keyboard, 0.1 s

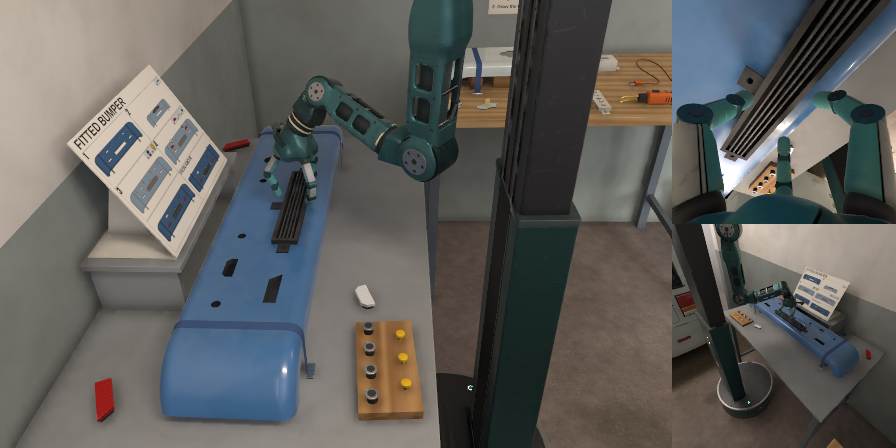R -122 686 1156, -1 100 0, 100 1 2, 76, tips 0 -49 153, 40 23 152, -38 22 152. Base. Camera 845, -3 56 83, 100 6 0

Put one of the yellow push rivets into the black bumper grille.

> a1 r4 s25 q7 x20 thumb 0 4 0 index -3 -2 0 middle 3 -2 0
